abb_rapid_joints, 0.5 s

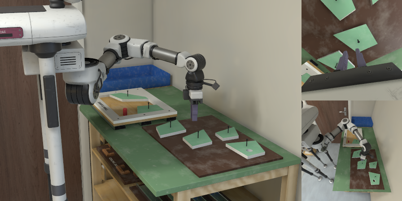R joints -58 105 90 114 76 84 -43, 686 3 105, 0 1 -100, -22 -98 -1, 24. Torso joints 630. Base. Camera 22 -1574 729, 28 91 -31, 96 -29 -1
MoveAbsJ [-58.3,105.3,89.5,114.2,76.3,84.5,-42.9], vmax, fine, tool0;
g_MoveTo 24.4;
Set_torso [630.1];
Set_base [0.0,0.0,0.0];

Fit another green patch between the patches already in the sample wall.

MoveAbsJ [-52.8,103.8,92.7,112.8,78.7,82.3,-46.8], vmax, fine, tool0;
